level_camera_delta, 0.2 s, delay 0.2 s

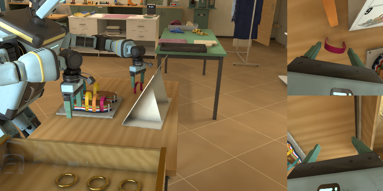R -270 471 1073, 1 100 0, -13 0 -99, 101. L -27 579 1736, 0 100 0, -57 0 -82, 86. Base. Camera 636, 1 35 93, 100 -2 0

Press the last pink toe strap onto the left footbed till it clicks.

R500500500 L500500500500500500470 B500500500
